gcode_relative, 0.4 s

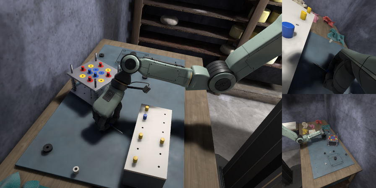R 686 200 891, 0 0 -100, 48 87 0, 1, tips 22 41 129, 25 68 131, 8 52 89, -14 48 80. Base. Camera 547 664 1493, 5 -75 -66, -98 -17 12

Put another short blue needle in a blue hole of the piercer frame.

G91 G1 X-0.3 Y-0.6 Z2.5 A0.0 B0.0 C0.0 S0.0
M100 (thumb) -0.1 0.7 -1.5
M100 (index) 0.0 -0.2 -1.3
M100 (middle) 0.0 -1.0 -4.1
M100 (ring) 0.0 0.4 -3.8
